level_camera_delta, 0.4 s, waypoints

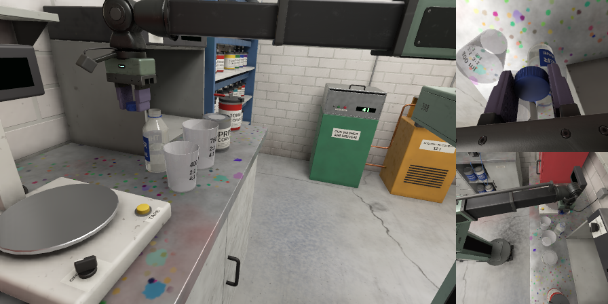R -215 133 568, 0 100 0, -94 0 34, 37. Base. Camera 343, 2 40 92, 100 -5 0

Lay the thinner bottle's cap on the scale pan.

R472500399500562500464 B501500500
